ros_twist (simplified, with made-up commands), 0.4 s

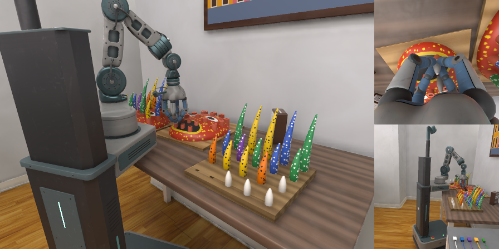R 361 -93 896, 3 -1 -100, 97 24 3, 11, tips 0 -14 156, 16 0 157, 0 16 156, -15 0 156. Base. Camera -567 -506 1203, 88 34 -32, 35 -94 -3

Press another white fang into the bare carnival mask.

twist: {linear: {x: 0.000, y: 0.000, z: 0.021}, angular: {x: 0.00, y: 0.00, z: 0.00}}
gripper: {position: 0.013}
thumb: {thumb_x: 0.000, thumb_y: -0.060, thumb_z: 0.032}
index: {index_x: 0.088, index_y: 0.000, index_z: 0.055}
middle: {middle_x: 0.000, middle_y: 0.083, middle_z: 0.053}
ring: {ring_x: -0.080, ring_y: 0.000, ring_z: 0.053}
cmd_vel: {linear: {x: 0.000, y: 0.000}, angular: {z: 0.000}}
